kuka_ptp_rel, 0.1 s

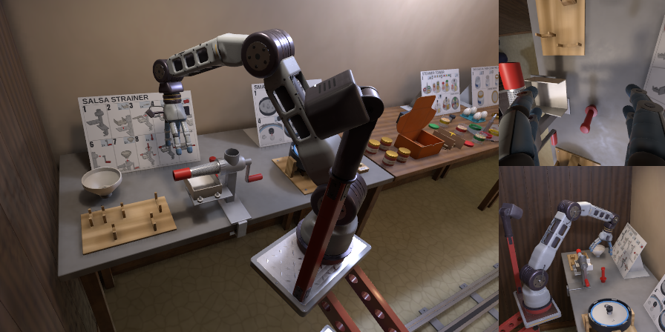R joints -15 36 81 10 80 26, 806 189 179, -31 9 -95, 92 -23 -32, 126, tips 19 -74 147, 18 74 147, -18 74 147, -18 -74 146. Torso joints 429. Base. Camera 13 639 734, 57 -59 -57, -67 -74 10

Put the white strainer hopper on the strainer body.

PTP_REL {A1 -1.93, A2 1.18, A3 -2.32, A4 -0.57, A5 -0.66, A6 2.42}
